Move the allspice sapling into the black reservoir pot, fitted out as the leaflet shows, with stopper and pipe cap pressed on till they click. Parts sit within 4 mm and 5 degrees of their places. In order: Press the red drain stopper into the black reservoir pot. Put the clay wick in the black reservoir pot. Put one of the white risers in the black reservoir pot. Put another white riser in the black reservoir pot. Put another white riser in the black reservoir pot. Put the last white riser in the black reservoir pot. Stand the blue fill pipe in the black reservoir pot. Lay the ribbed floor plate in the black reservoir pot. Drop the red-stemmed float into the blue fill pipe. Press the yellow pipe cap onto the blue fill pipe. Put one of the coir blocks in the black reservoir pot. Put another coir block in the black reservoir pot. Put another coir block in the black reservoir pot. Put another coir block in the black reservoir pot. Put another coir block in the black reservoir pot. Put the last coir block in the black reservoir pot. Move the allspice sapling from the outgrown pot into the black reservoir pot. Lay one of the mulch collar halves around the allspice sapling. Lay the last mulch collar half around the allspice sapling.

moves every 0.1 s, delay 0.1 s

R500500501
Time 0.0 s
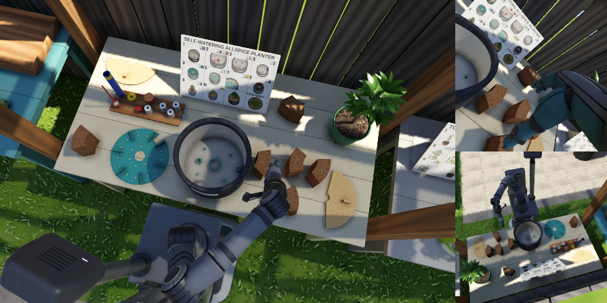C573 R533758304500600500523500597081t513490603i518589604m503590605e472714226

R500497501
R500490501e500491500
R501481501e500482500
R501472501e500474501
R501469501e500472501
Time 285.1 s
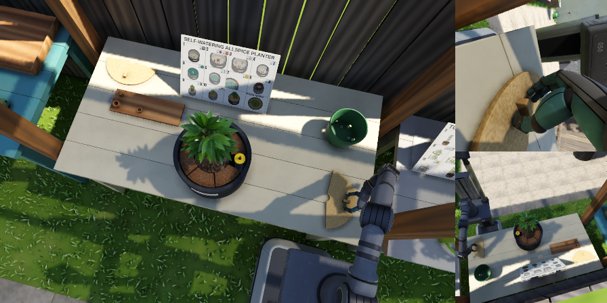C573 R627842298450586510480500402038t513516605i517569605m504564605e614750274

Rt500504500i500495500m500495500
Rt500504500i501495500m500495500
Rt500504500i501495500m500495500
Rt500504500i501495500m500495500
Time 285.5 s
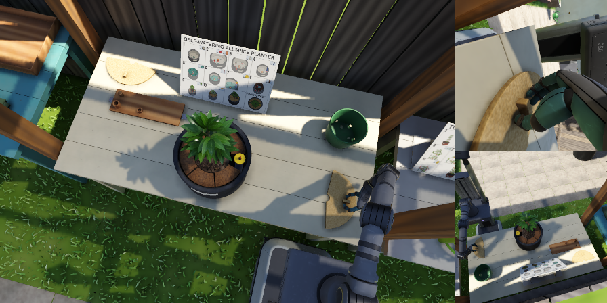C573 R627842298450586510480500402030t513520605i517565605m504558605e614750274

Rt500504500i500495500m500495500
Rt500504500i500495500m500495500
Rt500504500i500495500m500495500
Rt500504500i500494500m500495500
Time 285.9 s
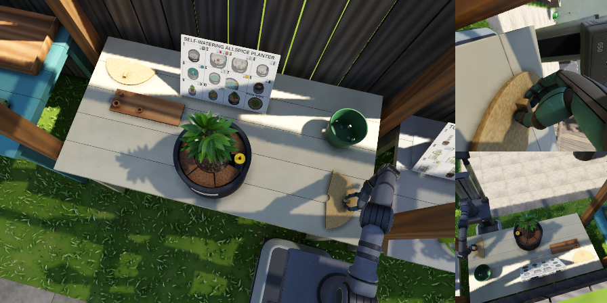C573 R627842298450586510480500402020t513524605i517561606m504553605e614750274

Rt500504500i500494500m500495500
Rt500505500i500494500m500494500
Rt499500500i501494500m500499500
Ri501493499m500500499
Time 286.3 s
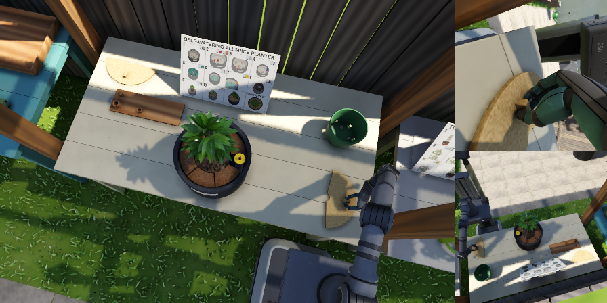C573 R627842298450586510480500402013t513527605i517556606m504548606e614750273

Rt500500499i501493499
Ri500493499
Ri500495500
Ri500495500
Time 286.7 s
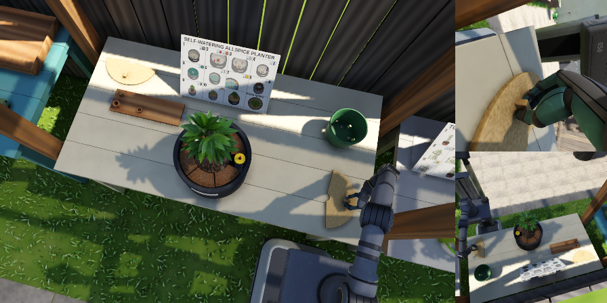C573 R627842298450586510480500402011t513526604i518549605m504549605e614750273

Rt500503500i500499500
Rt501508498i500497498m500497499
Rt501514496i499494497m500496498
R500493500t501514495i499492497m500496498
R500478500t501514495m500496498
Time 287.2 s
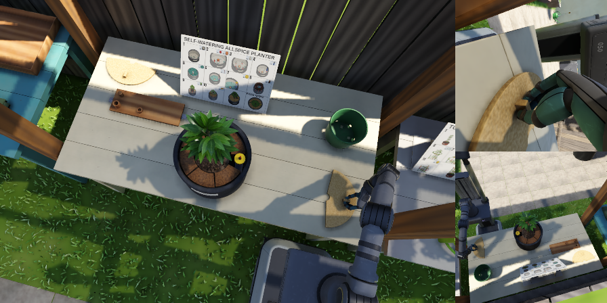C573 R627842298450586510480500402008t513527604i517548605m503548605e614750274

R495464494500498500500t501511497i500493498m500496499
R486456485500495500500t501508498i500494498
R474463472500492500500m500496499
R463478461500490500500t501510497i500493497
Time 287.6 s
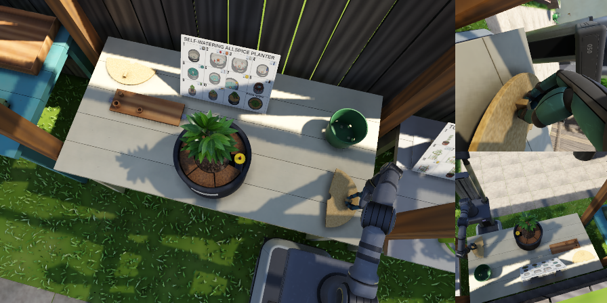C573 R624831296450586509483500401008t513528604i517548605m503548605e609737272

R456492454500490501500t501512496i500492497m500496498
R452501450499490501500t501513496
R452503449499490501500
R452504449499490500500
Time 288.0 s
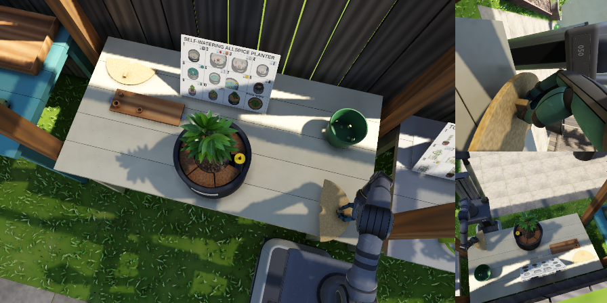C573 R610828281449586504494501400008t513528604i518548605m503548605e599725267

R457504454499491500500i499492497m501495498
R465503462499492500500
R476502474
R487501485
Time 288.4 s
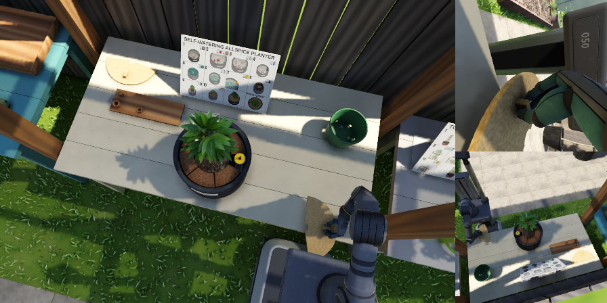C573 R597829266449586499504500400008t513528604i518548605m504548605e592719263

R495500494t500508497i500494498m500497498
hold
hold
hold
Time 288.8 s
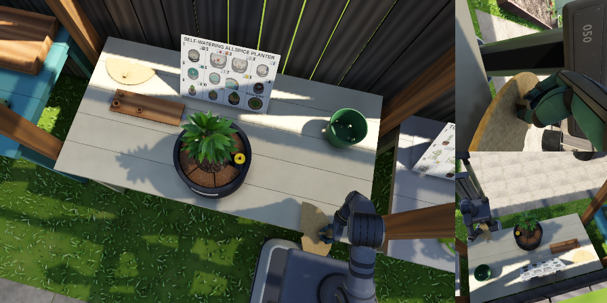C573 R595829264449586498505500400008t513527604i518548605m504548605e591718263

hold
B499504502
B497512506
B495522511
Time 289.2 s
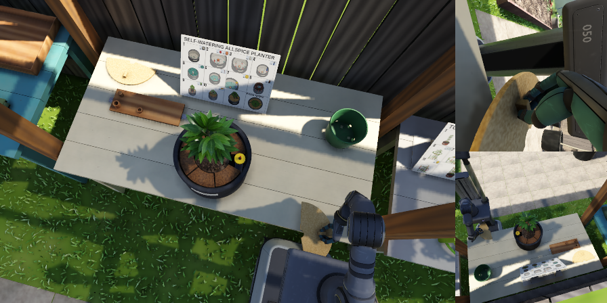C573 R594829264449586497505500400008t513527604i518547605m504548605e589718263

B493531516
B490540520
B488547524
B486554528
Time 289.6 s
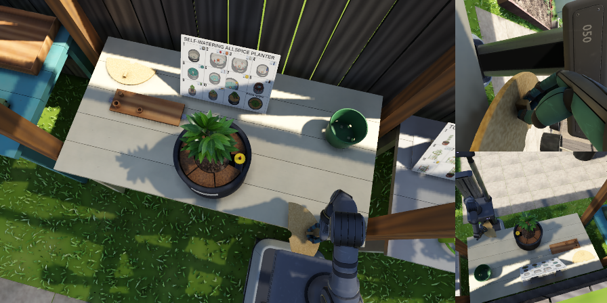C573 R576829263449586495510500401008t513527604i518547605m504548605e569718262

B485559531
B484564533
B482567535
B481570536
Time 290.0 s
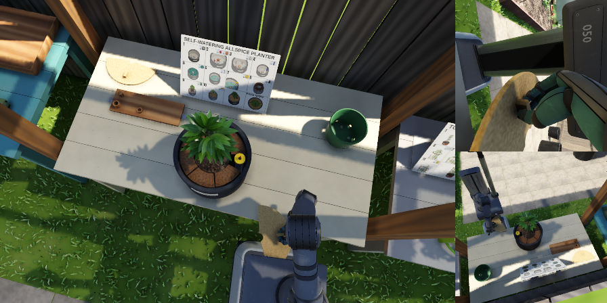C573 R544829261450586490519500402008t513527604i518547605m504548605e536718259

B481571536
B482570536
B482568536
B483565534
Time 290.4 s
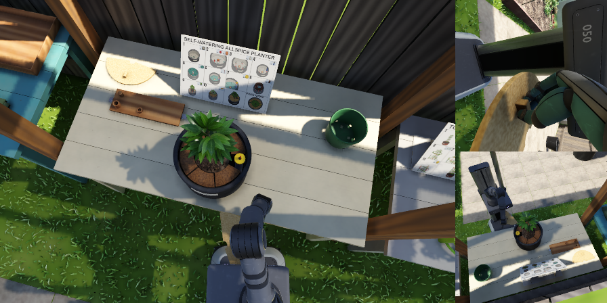C573 R507829254451586485529500404008t513527604i518547605m504548605e500718251

B484562532
B486556529
B488550526
B490543522
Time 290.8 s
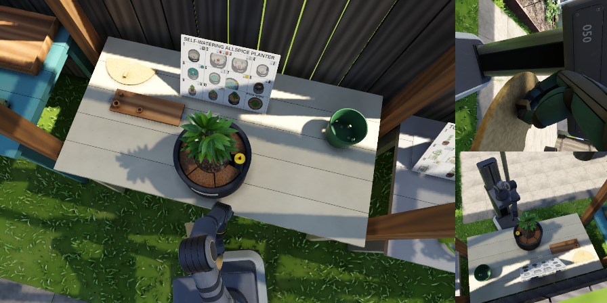C573 R476829245453586481538500407008t513527604i518547605m504548605e471718243

B491535518
B492526514
B494517509
B498508504
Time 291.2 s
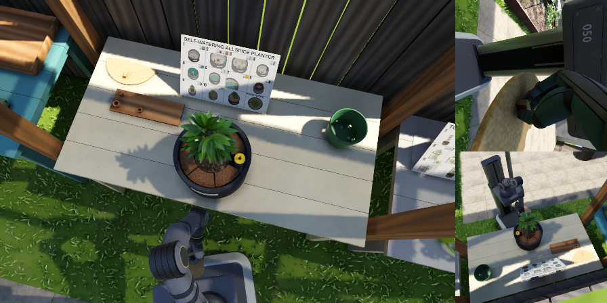C573 R461829240454586478542500409008t513527604i518547605m504548605e457717237

B503503502
B510502503
B518504507
B526506510
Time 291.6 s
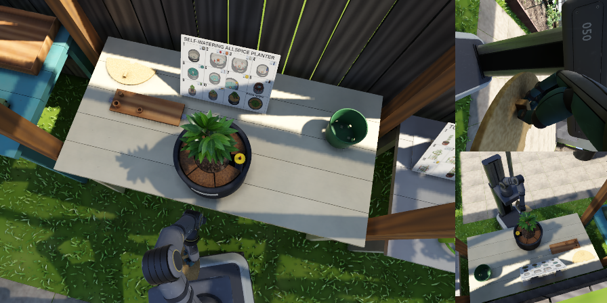C573 R458829241454586478543500410008t513527604i518547605m504548605e454718239

B534508514
B540511517
B545513520
B551514522
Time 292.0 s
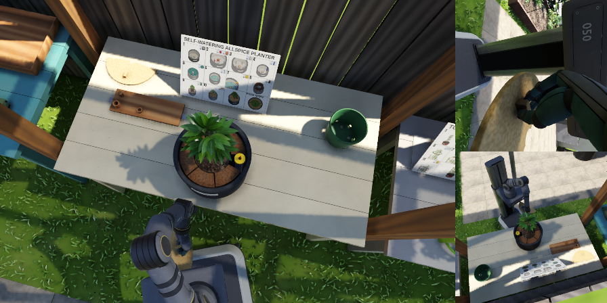C573 R449829253455586476547500412008t513527604i518547605m504548605e445718254

B557515524
B562517526
B566518527
B569519529
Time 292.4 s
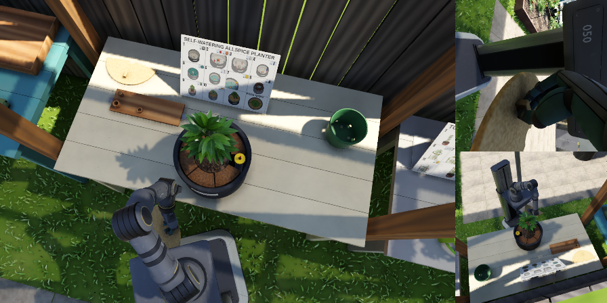C573 R433829273457586473553500415008t513527604i518547605m504548605e428718274

B570520530
B571521530
B572521530
B572520531
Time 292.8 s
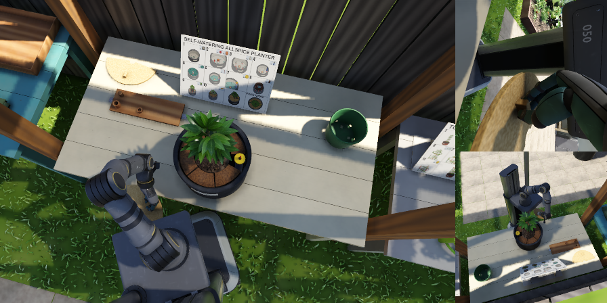C573 R411829296459586469560500420008t513527604i518547605m504548605e406718297

B570520530
B568519529
B565519528
B561517526
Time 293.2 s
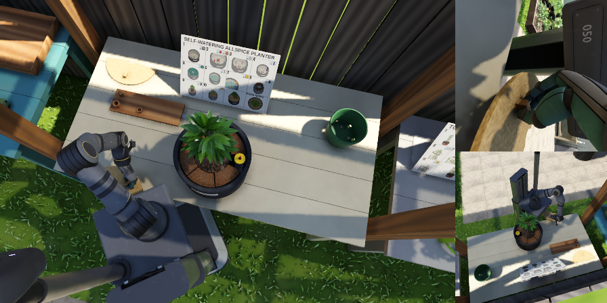C573 R388829317462586466567500426008t513527604i518547605m504548605e383718316

B556516524
B551514522
B546513519
B539511516
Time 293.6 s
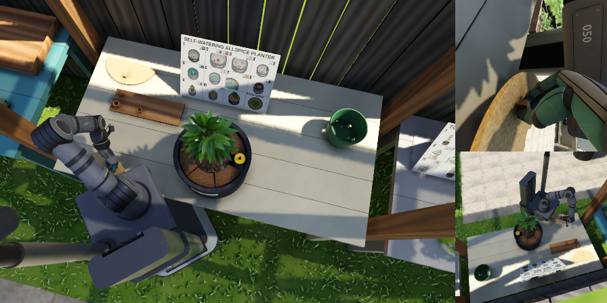C573 R368829331465586463572500431008t513527604i518547605m504548605e364718330

B532508514
B525506511
B517504507
B509503504
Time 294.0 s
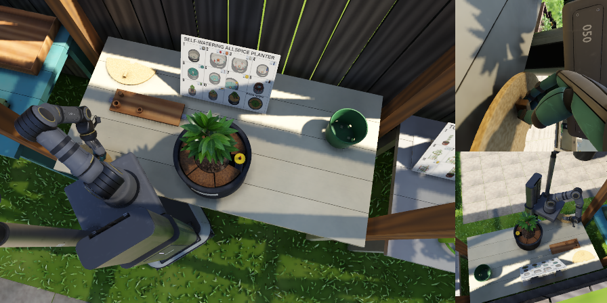C573 R357829339466586462575500433008t513527604i518547605m504548605e355718336

hold
hold
hold
hold
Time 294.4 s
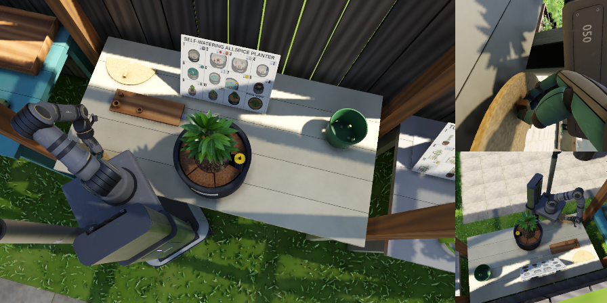C573 R356829339466586462575500434008t513527604i518547605m504548605e354718337

hold
R498492508
R496486517
R493486529
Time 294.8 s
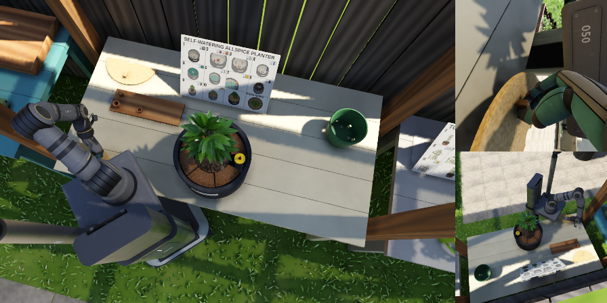C573 R355827341466586462575500434008t513527604i518547605m504548605e354718337

R490492537
R489497542
R488499543
R488498543
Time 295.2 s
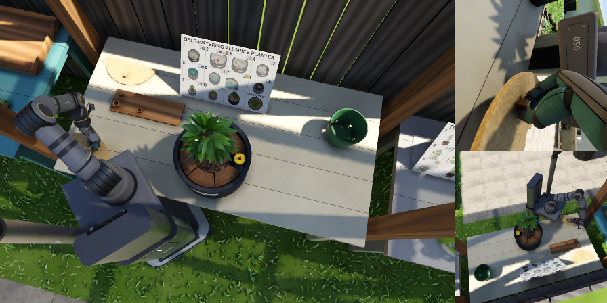C573 R351825354466586462575500434008t513527604i518547605m504548605e354722341

R489493541
R492475531t500509498m500496498
R496454520
R500438509500499500500
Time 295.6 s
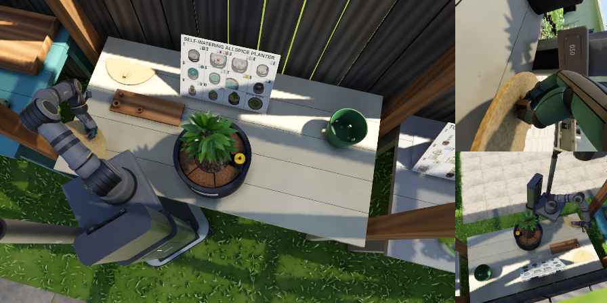C573 R348819365466586462575500434008t512527604i518547605m503548605e355723343

R505431504500498500500
R516433506500496500500t501511497i499494498m500495498
R529439510499494500500t501512496i499493497
R545453516499493500500t501513496i499492497
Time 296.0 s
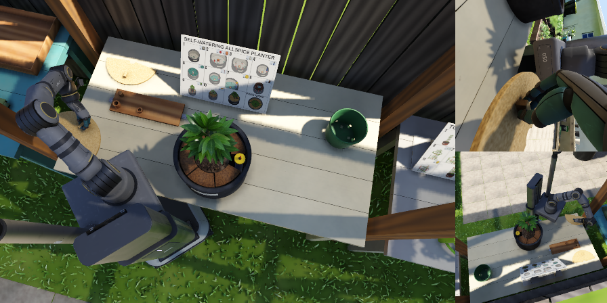C573 R352797368468586461577500436008t512527604i517547605m503548605e361712337

R557466520499492500500m501495497
R564478523499491500500
R567485524499491499500
R569489524499491499500
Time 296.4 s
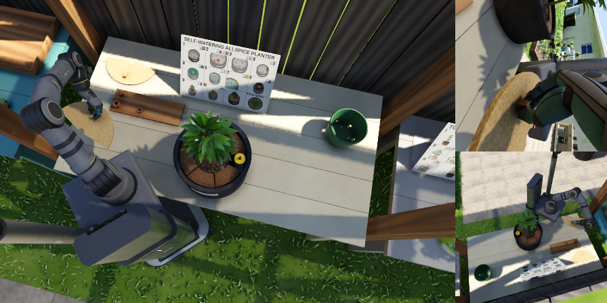C573 R372788375471586457583500444008t512528604i517547605m504548605e368709339

R569490523500491499500
R570490522500490500500
R570490520500490500500
R571490517500490499500
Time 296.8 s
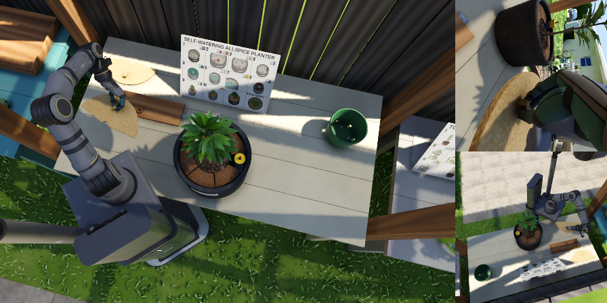C573 R394784382476586454588500453008t512528604i517547605m504548605e373710343

R572491515500491499500
R572490511500491499500
R573490509500491499500
R573490506500490499500
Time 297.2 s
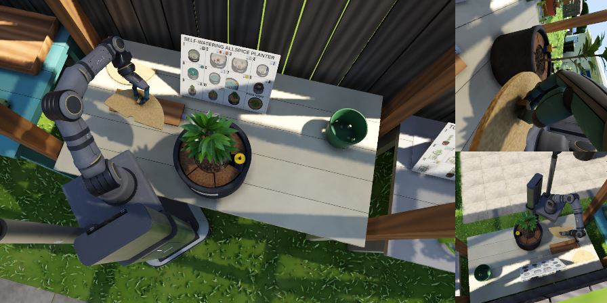C573 R418781387481586452592499462008t512528604i517547605m504548605e380711347

R573490503500490499500
R573490500500490499500
R573490497500491499500
R572490495500491499500
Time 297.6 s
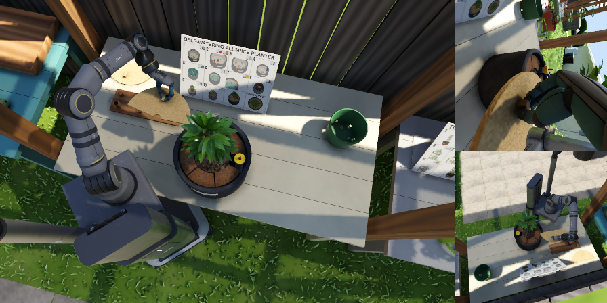C573 R442777388487586450596498472008t512528604i517547605m504548604e388713350

R572490493500491499500
R572490492500490499500
R572491491500490499500
R572491491500491499500
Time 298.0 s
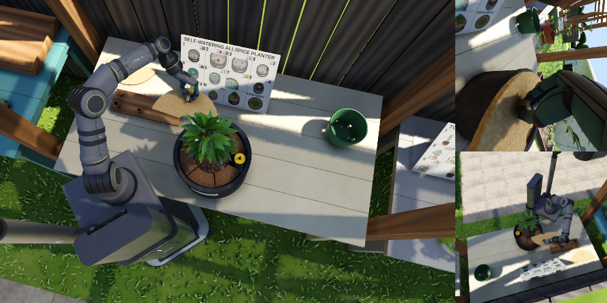C573 R466774385492585448598498481008t512528604i517547605m504548604e397714352

R570494491501492499500
R557511491501494499500
R541529490
R521537482
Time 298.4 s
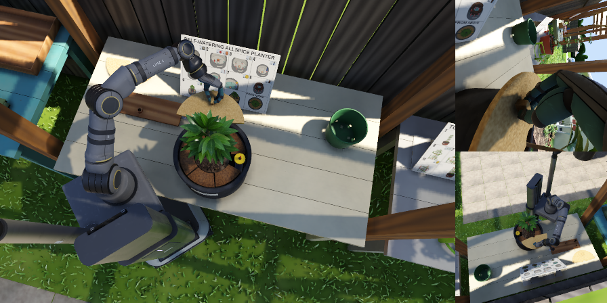C573 R487776382496585448599497488008t512528604i517547605m504548604e406719354

R506532472
R497522463500499500500
R494515459
R494511461
